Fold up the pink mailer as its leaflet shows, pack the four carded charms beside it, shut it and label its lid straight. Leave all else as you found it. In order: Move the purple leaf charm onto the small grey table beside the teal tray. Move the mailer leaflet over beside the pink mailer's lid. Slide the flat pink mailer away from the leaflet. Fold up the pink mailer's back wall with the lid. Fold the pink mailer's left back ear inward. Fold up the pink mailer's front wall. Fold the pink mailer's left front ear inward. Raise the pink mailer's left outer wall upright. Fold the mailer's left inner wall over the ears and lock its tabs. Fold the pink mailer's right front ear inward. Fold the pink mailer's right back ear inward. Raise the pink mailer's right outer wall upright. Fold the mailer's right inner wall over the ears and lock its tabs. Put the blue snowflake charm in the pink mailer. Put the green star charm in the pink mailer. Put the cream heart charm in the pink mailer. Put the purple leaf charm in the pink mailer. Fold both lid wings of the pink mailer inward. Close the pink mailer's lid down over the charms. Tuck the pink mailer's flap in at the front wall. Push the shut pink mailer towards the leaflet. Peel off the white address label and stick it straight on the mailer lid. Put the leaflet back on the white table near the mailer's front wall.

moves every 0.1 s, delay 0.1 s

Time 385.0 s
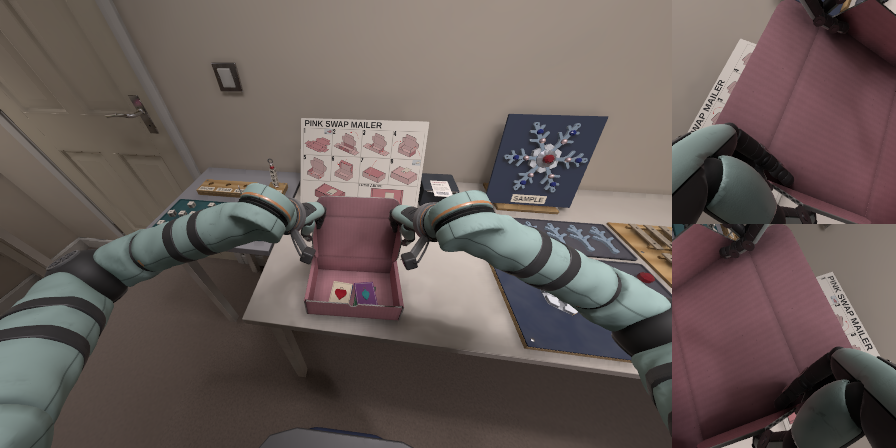C545 R534594335509597523457483588013t514521604i513557605m505537563e604578276 L485594339494597524443517420014t514480605i513443606m506464562e404574296

R502499500503483496500 L498498500504517503500
R503498500503483496500t500501500 L498498500504517504500
R503498500503482497500t500502500 L498499500503518503500
R503499500503482498500 L498499500503518502500t499498500
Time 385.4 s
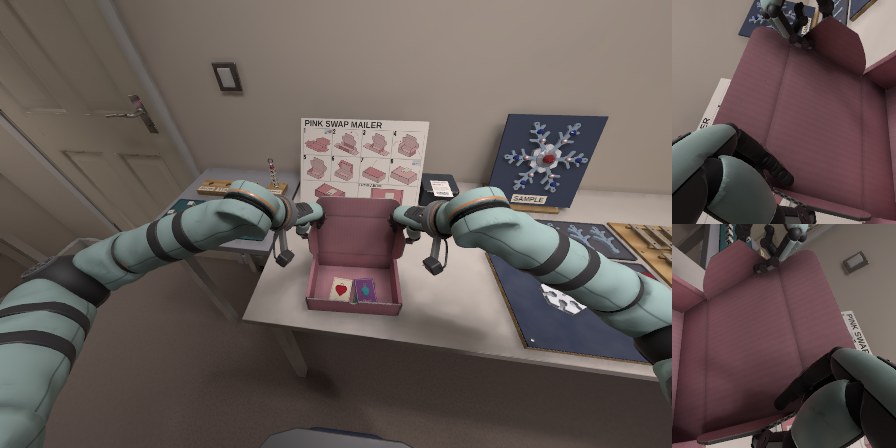C545 R535594336509595530433484573014t514521604i513557605m505537563e608577272 L485594340496595531423517439013t513479605i513443606m506464562e399573293

R502499500503482498500t499502500 L498499500503518502500
R502499500503482498500 L497499501503518502500
R502498500503482498500 L497498501503518501500t500499499
R502496500502482499500 L498496500502518500500
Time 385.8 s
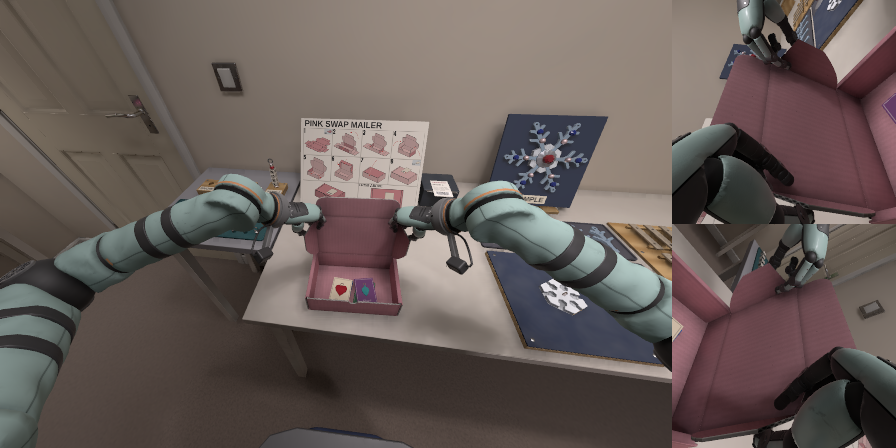C545 R536594337503593536416483551012t513522604i513557605m505537563e612576269 L484594341502593535408516463012t513478605i513443606m506464562e395572290

R502490499501487500500t500499500 L499490500501513500500t500501500
R501481499t500499500 L500481499
R501480499498503501500 L499479499498497499500
R501484500495509504500 L498484500495491497500
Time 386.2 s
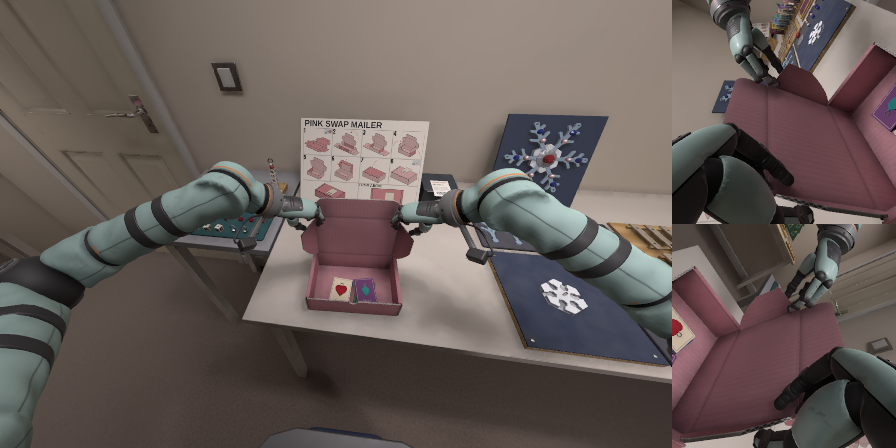C545 R536590337497593538408483534012t513522604i513557605m505537563e613573269 L484590341509593536403517481012t512478604i513443606m506464562e394569290

R503491502493512506500 L497491502492488495500
R504496503492513507500 L497496503491487494500
R504499503491514508500 L497499504490486494500
R504499503491514508500 L496499504490486494500
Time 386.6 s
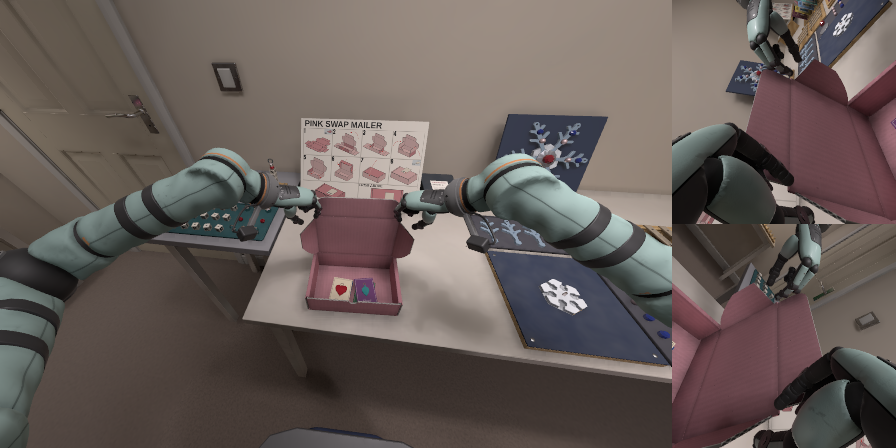C545 R537586338495596529416480551013t513521604i513557605m505537563e613570270 L483586342510596528409520464013t512478605i513443606m506464562e393566291

R505499503491514508500e499502501 L496499503490486494500
R505499502491513508500e499503500 L496499503489487493500
R505499503490511509500 L495499504488489492500
R505499504489509511500 L495499505488491491500
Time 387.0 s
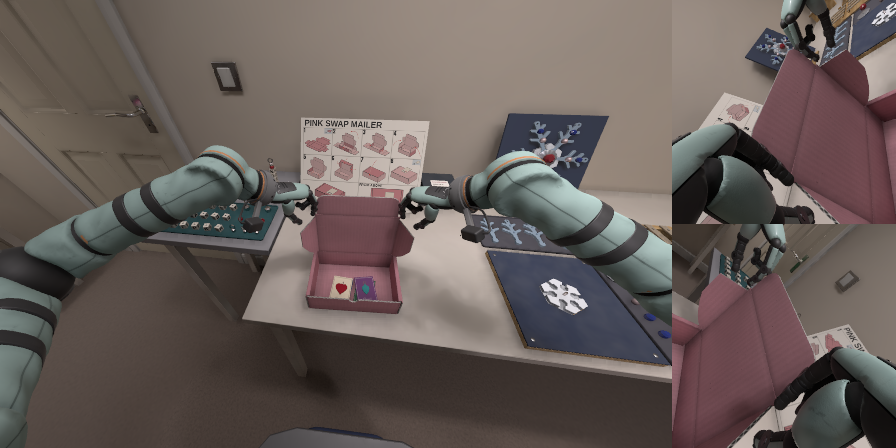C545 R539586339487598517431479570013t513521604i513557605m505537563e614570270 L481586344515598514421521442013t512478605i513443606m506464562e393565290

R505501504489506512500 L495501505487494490500
R506504504489504511500 L495504505487496491500
R505509504490501505500 L496510504490499496500
R502516502493495498500 L498517503494504503500
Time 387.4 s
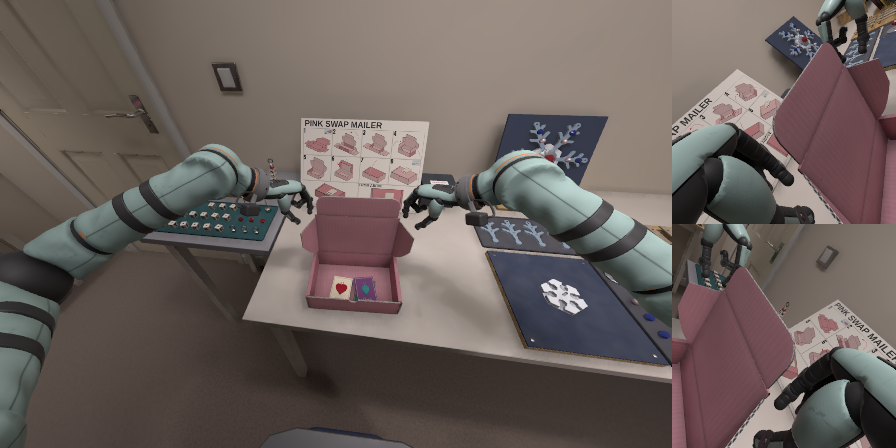C545 R541587341472596502442482580013t513521604i513557605m505537563e614571269 L479587346528596497430518431013t512478605i513443606m506464562e392566289

R500515500497493495500 L500515501497506506500
R500507499 L500507499
hold
L500498498
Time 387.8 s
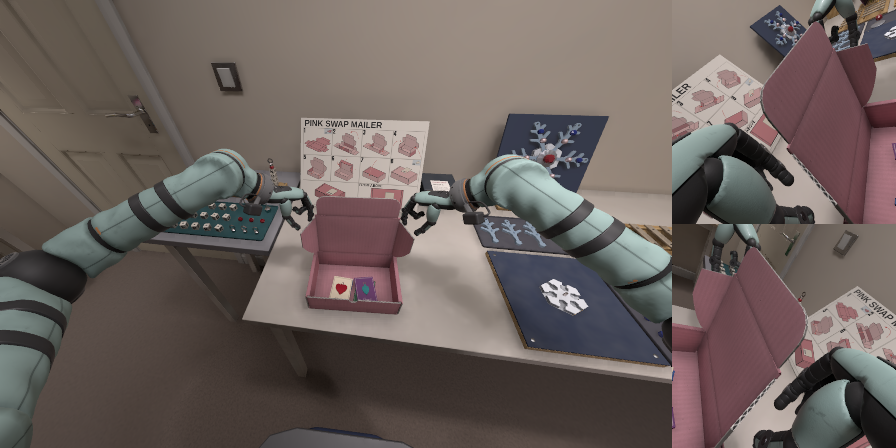C545 R541593341475597493437489577013t513521604i513557605m505537563e612572271 L479594346523597489426511434013t512478605i513443606m506464562e394568291

R500499499
R498500500498497501500 L502499500498504500500
R493500502495491502500 L507500501495510499500
R490501503493488503500 L511501501493513498500
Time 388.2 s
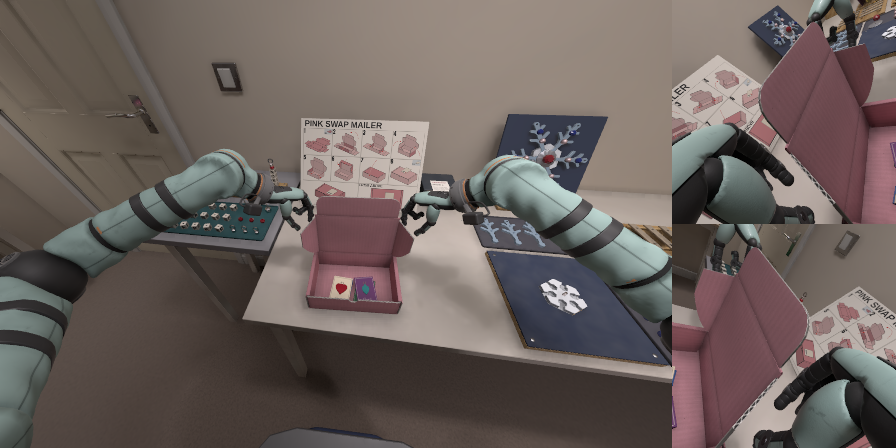C545 R541594342475596492436489576013t513521604i513557605m505537563e611572272 L479594347523597488424510435013t512478605i513443606m506464562e395568292

R489501502493487504500 L511501500492512497500
R491500500494494504500 L508500499493506496500
R495498498495506504500 L504499497494495496500
R499498496495513504500 L501498496495487497500
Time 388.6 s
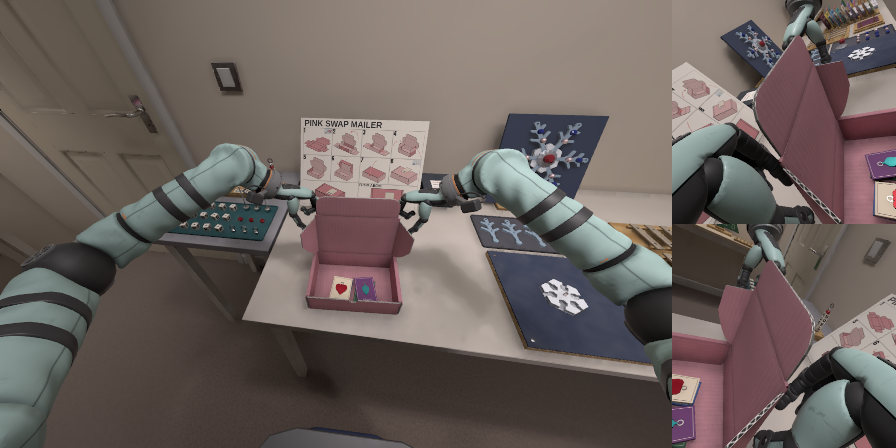C545 R537594342472593478425493566013t513521604i513557605m505537563e605572277 L483594346524593473416507447013t512478605i513443606m506464562e402569295

R500498496496515505500 L500498496496484497500
R499499497497516505500 L501498497496484497500
R499499497497516504500t500501500 L501499497496484496500
R499499497497516504500 L501499497496484496500
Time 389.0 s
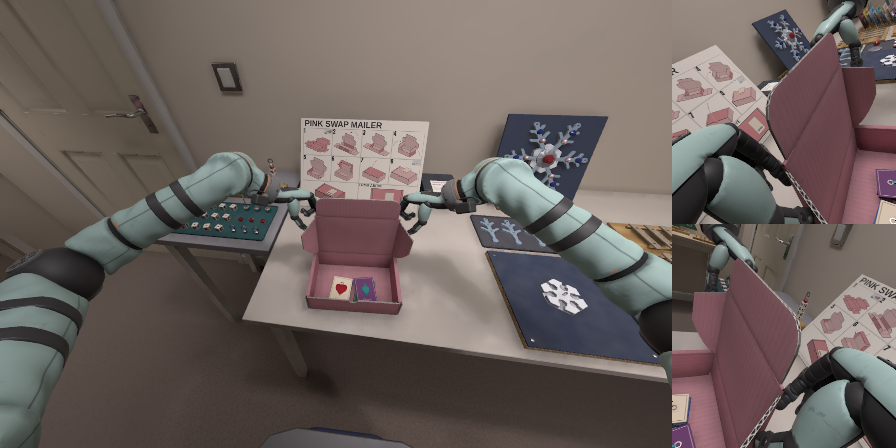C545 R536594341461590480442493581013t512521604i513557605m505537563e609573274 L484594346535590473430506429013t512479605i513443606m506464562e398569293

R498499497497516505500 L501499496496485495500
R497499497497515507500t502502500 L502499496496485494500t502498500
R497499497497514508500 L503499497496486493500
R495500498497510508500t503503500 L505499498496490492500
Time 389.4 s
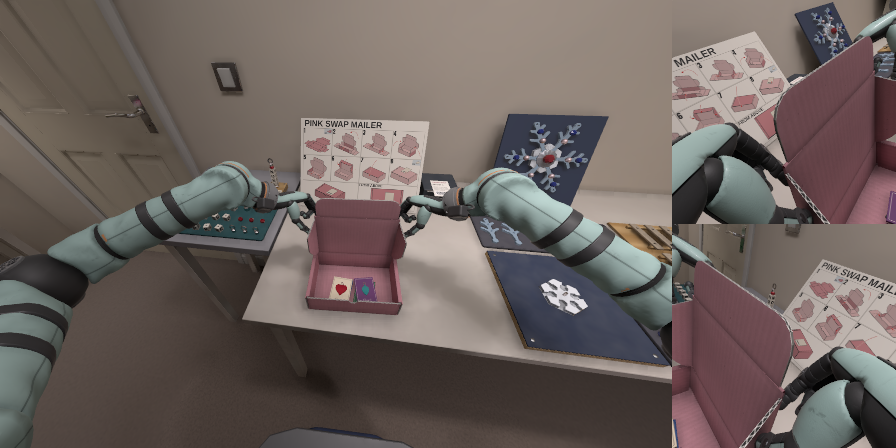C545 R535594341450585486463494593014t511520604i513557605m505537563e612574270 L485594345547585477449505414014t511479605i513443606m506464562e394569290

R492500500497503509500 L507500498496497492500t503498500
R493500500497499507500 L507500499497501494500
R496499500t504502500 Lt504497499
R498498499500499501500t504502500 L502499499500500499500
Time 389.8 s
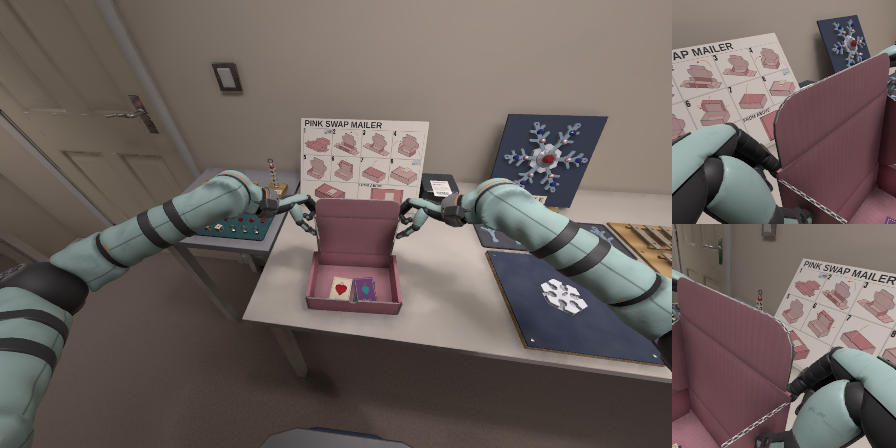C545 R532595341439578486471495596013t511521604i513557605m505537563e612577268 L487595345558578476456505410013t511479605i513443606m506464562e394572289

Lt505497499
L501498498
Rt505503500
Lt505498500
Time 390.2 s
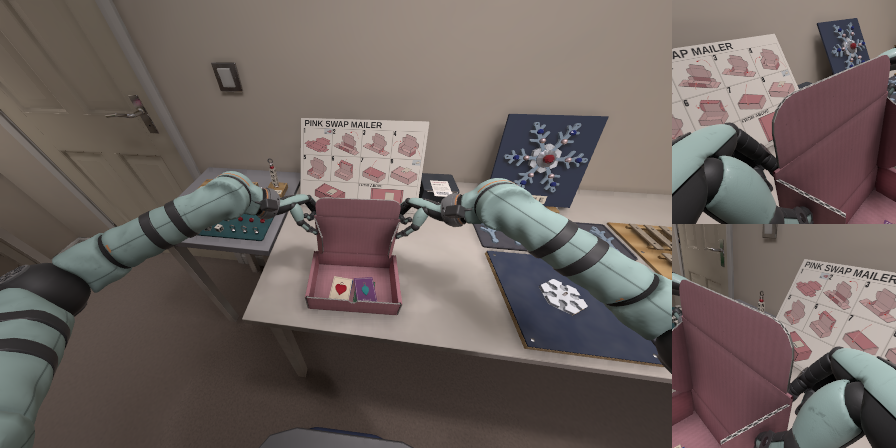C545 R532594341438577486471495596013t511521605i513557605m505537563e612577268 L488595344559578476456505410012t512478604i513443606m506464562e394573289

hold
hold
hold
hold
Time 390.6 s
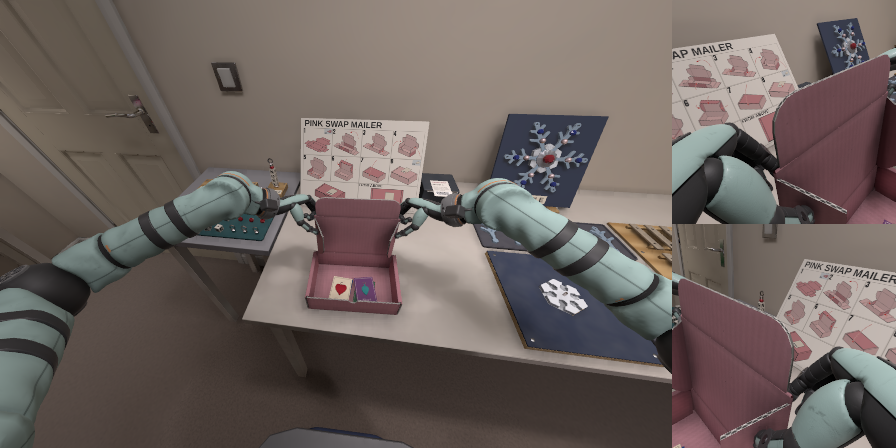C545 R532594341438577486471495596012t513522605i513557605m505537563e612577268 L488595344559578476456505410012t513478604i513443606m506464562e394573289

R499498498502497499500t502502500i500498501 L500498499502504500500t502500501i500504500
R499499498503496499500t501501500i500496501 L499498499503505500500t500501501i500506500
R499499498502503503500t500501500i500495500 L499499498501497497500t500501500
R499499498501512506500i500493500 L500500498499489494500i501506500
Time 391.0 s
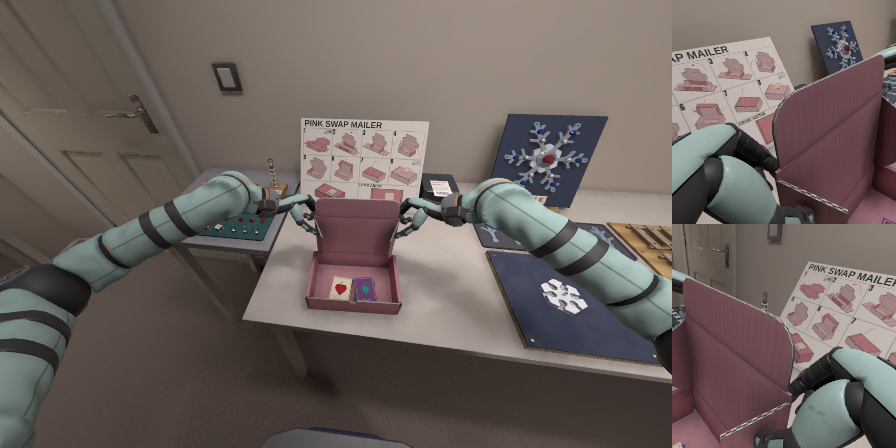C545 R532594341439578485468493595011t513522605i513556606m505537563e612577268 L487594344558578476453507412012t513479605i513445606m506464562e394573289

R499500497500515507500i501492500 L500500497499485493500i501506500
R499500497500515508500t502505499i501495499 L501499497499484493500i501506500
R497499499501514508500t503510498i501493497m500500498 L503500499500486492500t502496500i500503499
R496500501502510507500i501495497m500500497 L505500500501491493500t503490498i501506497m500500499
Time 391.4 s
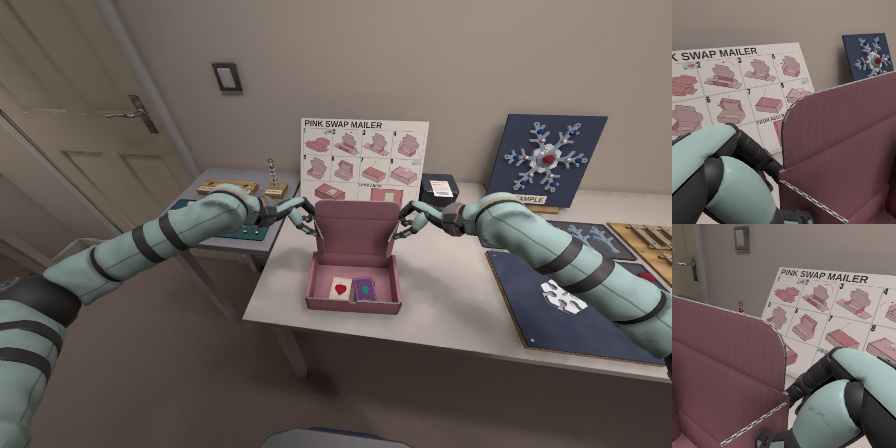C545 R532595341430571499488490599009t511522605i513550606m505537563e614581264 L488595344569571487472509404011t511481604i513451606m506464562e391576285

R495500502503500503500 L505499500502500497500m500500498
R495499502503491500500t502509498i501494498m500500497 L505499501503508500500m500500497
R496499502502488498500t502508498i501493498m500500497 L504499502503512501500t503493499i501505499
R496498501503488498500t502508498i501492498 L503499501504513501500t502493499i501506499m500500497
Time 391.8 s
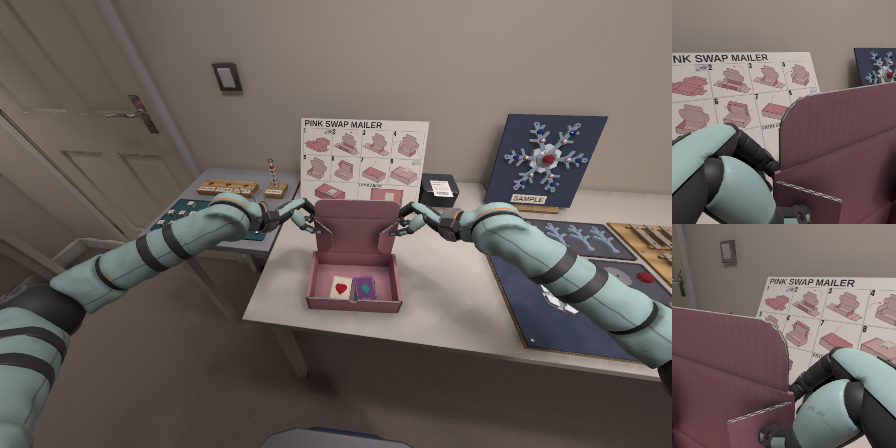C545 R530595342426567502491487599003t512527604i514548604m505537560e613583263 L489595345573568490475513404005t511476603i514454604m506464560e391578284

R497499494508492498500t502509497i501492497m500500497 L502499495508508501500t502492498i501506498
R497500488512497498500t502511497i501492497 L501500488512503500500t501490498i501508497m500500497
R497500483514499498500t502512496i501492497m500500498 L500500483514501500500t501489497i501508497
R497501482515499498500i501493498m500500498 L500501481514500500500t501489497i501508497m500500497
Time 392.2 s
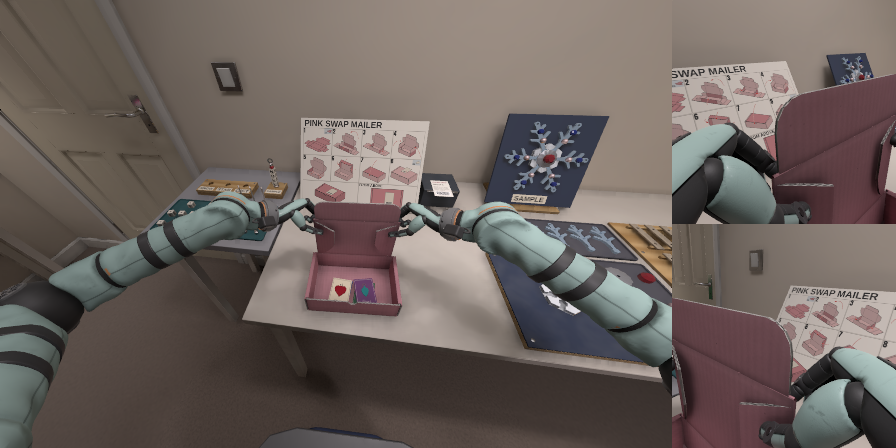C545 R529595340428569501480477595000t513529603i514544603m505537556e614584262 L490595343571569489464523410001t513474603i514457604m506463557e391578283

R498503482513500498500m500500498 L500503482513500500500t501490497
R498504483511500498500m500500498 L500505483512500500500i502509496m500500498
R497506484510500497500t500510497i502491496m500500498 L500507484511500501500t500490497m500499498
R497507485510500497500 L500508484510500501500
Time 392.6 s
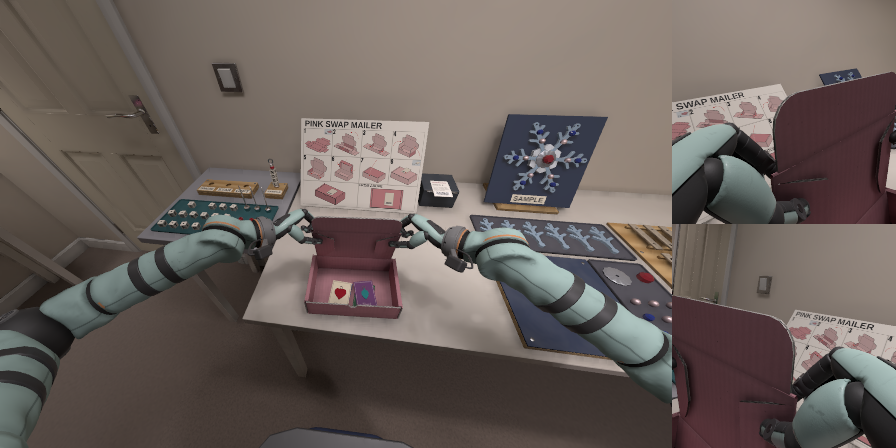C544 R529596334430570515479460589000t513530603i514545604m505537554e615590255 L489596337571570503464540416000t513472603i514458604m506463555e388585277

R498509486510500498500 L500509485510500500500
R498510487509500498500 L501510486510500500500
R497511487509500498500 L501512487510499501500
R498513488510501498500 L500513488509499501500
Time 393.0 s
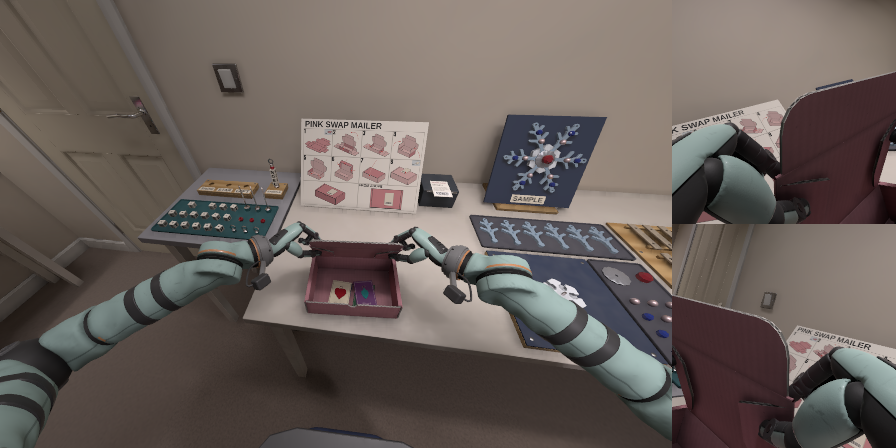C544 R529599328432569526478448582000t514530604i515544604m505537553e615597247 L489599331571569514464553423000t513472603i515458604m506462553e388594269

R498513489510501498500 L500513489510500500500
R498512490509500498500 L500512490509500500500
R498507493506500499500t501512496i500493498 L501508493506500500500t501489497i500507498
L501503497
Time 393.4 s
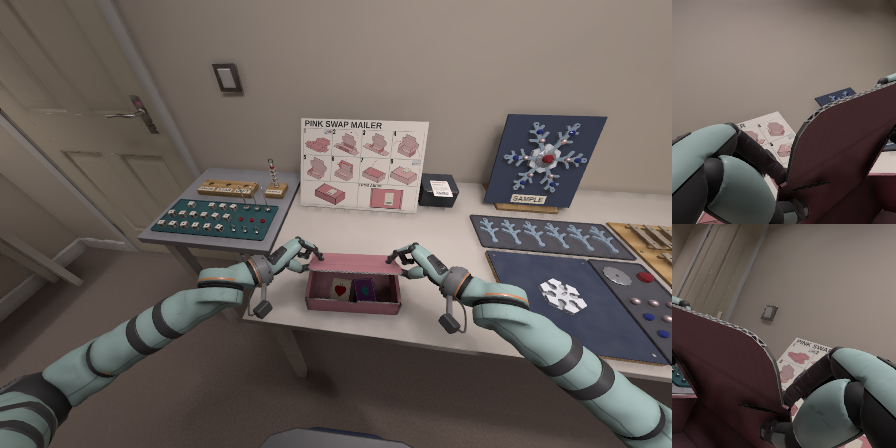C544 R528604323434566536478437575000t512530604i515543603m505537553e612604238 L488604326571566524465563430000t512473603i516459603m506462553e389602260

hold
hold
R500502498503504504500t502509497i501495498 L500503498502495496500t502491498i501505498
R501504496506509508500t500503499i500498499 L498505496505490491500t500497499i500502499
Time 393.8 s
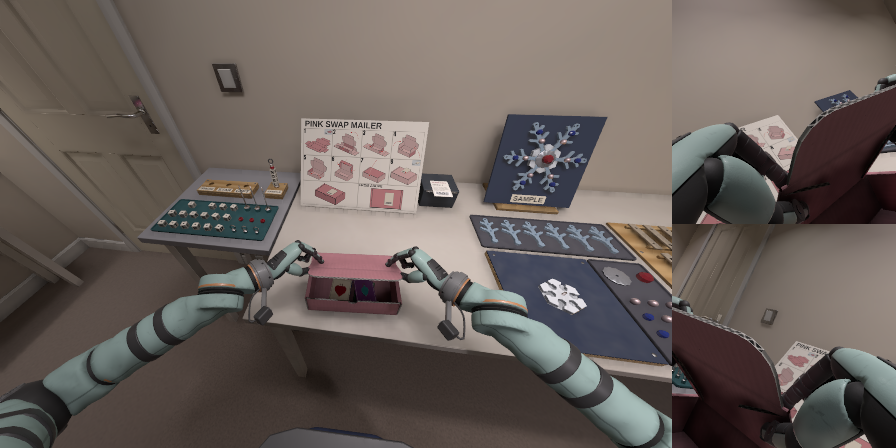C544 R528605322434564538479435573000t512529604i514543604m505537553e610608234 L488605326572564526467565432000t512473604i514459604m506462553e390606255

R502505494508509505500t500499500i500501500 L497506494507490494500t500501500i500499500
R502504494508507499500t500498500i500501500 L497505495508493500500t500502500i500499500
R502504496507503492500t500498500i500501500 L497505497508498507500t500502500i500499500
R502504497506499486500t501499499i500501499 L497504498508501513500t501501499i500500499
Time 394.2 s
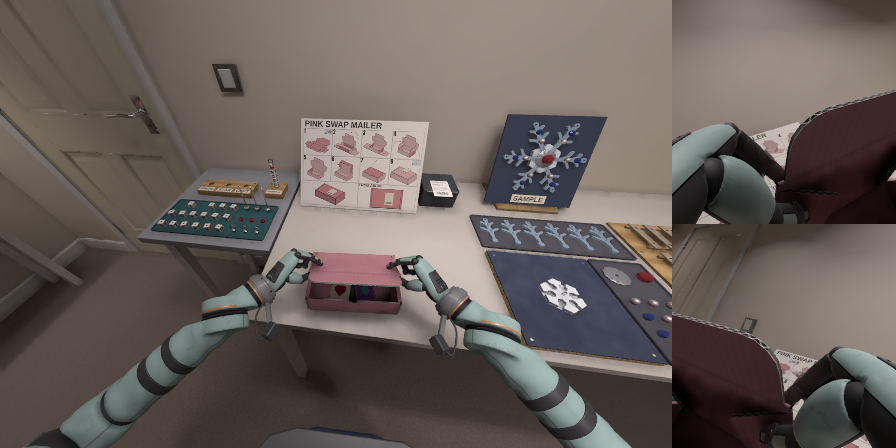C544 R529607321435556551490427568002t511527604i514546605m505537553e602616226 L487606324572556540479573435004t511475604i514455605m506462553e397615245

R502503497506497483500t501496500i499506500m500500501 L498504498509503515500t501504499i500495499m500500501
R501502497506497483500t501495500i499508500m500498503 L499503497509503515500t501505500i499490499m500501504
R500502497507498484500t501495500i499509500m500499506 L499502497509501515500t501505500i499489499
R500501497508500484500t502496500i500508500m500500504 L499501497510500515500i499490500m500501506
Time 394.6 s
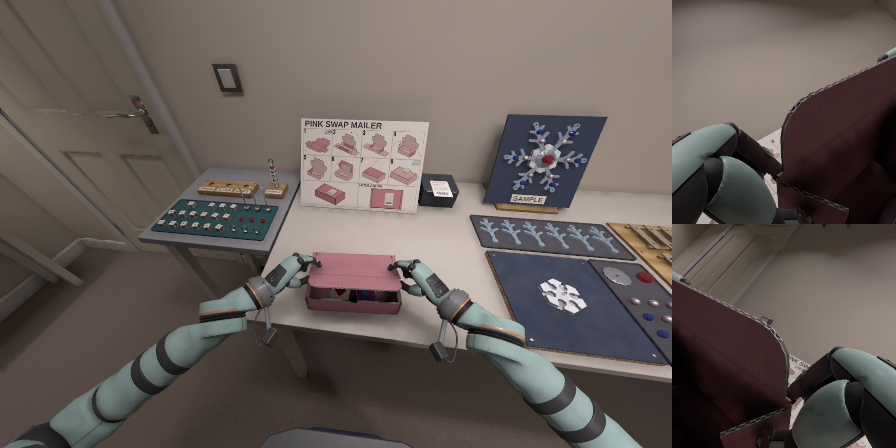C544 R530609320448565555471426560010t512522604i513553605m505537554e606613227 L486609323561565546462575445011t512480604i514449605m506463554e393611247

R500501497508501484500m500500503 L499501497511500515500t501498501m500500506
R500501497508500484500t501501500i500503500m500500505 L499500497511500514500t501495500i500502500
R500501498508500484500t500506499i500495499m500500504 L500501498511499514500t501492499i501508499m499500500
R500501498507500484500t500508499i501491499m500501500 L500501498510499514500m500500497
